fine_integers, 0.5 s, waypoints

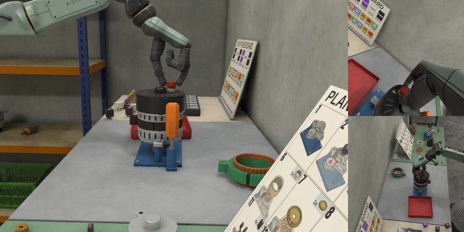R 639 -168 200, 0 0 -100, 91 -40 0, 12, tips 20 35 148, 21 79 150, 8 54 76, -13 51 68. Base. Camera 238 -950 323, 45 86 -25, 89 -46 2
63947,-16850,19993,-26311,-17150,72,1230,1999,3479,14843,2142,7861,14962,839,5376,7566,-1339,5101,6799,0,0,0

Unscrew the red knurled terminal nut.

63978,-16975,20238,-29907,-9451,10,1504,1998,3279,14843,2044,7999,14945,839,5331,8392,-1332,4865,7795,2,-1,1
